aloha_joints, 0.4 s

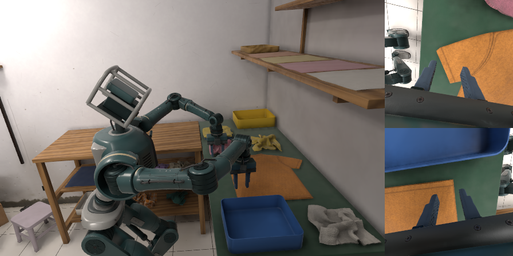R joints 98 25 -95 79 -82 90 -37, 527 -115 90, -1 0 -100, -100 -1 1, 39. L joints 115 41 -120 96 108 -76 -47, 486 213 80, 0 0 -100, 99 -10 0, 47. Torso joints 266. Base. Camera 266 -994 723, 7 93 -36, 99 -10 -7
[2.012, 0.710, -2.098, 1.683, 1.878, -1.319, -0.827, 0.42, 1.704, 0.443, -1.658, 1.383, -1.438, 1.577, -0.642, 0.35, 0.266, 0.000, 0.000, 0.000]

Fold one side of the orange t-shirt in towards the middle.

[1.942, 0.693, -2.145, 1.687, 1.825, -1.220, -0.805, 0.42, 1.610, 0.422, -1.699, 1.332, -1.504, 1.477, -0.571, 0.32, 0.264, 0.000, 0.000, 0.000]
